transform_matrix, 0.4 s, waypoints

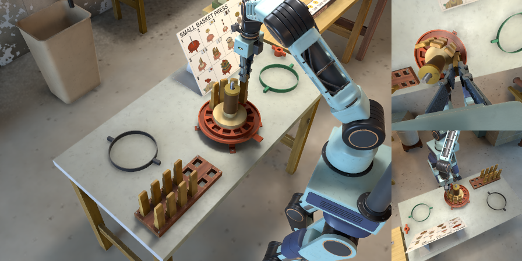R 468 -216 227, 0 0 -100, -20 -98 0, 11. Base. Camera 77 817 1176, 33 -56 -76, -87 -50 -1
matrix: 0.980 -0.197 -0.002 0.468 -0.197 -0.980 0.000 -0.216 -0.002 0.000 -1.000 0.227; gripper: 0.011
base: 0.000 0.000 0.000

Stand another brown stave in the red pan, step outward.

matrix: 0.981 -0.196 0.001 0.468 -0.196 -0.981 0.007 -0.214 -0.001 -0.007 -1.000 0.201; gripper: 0.000
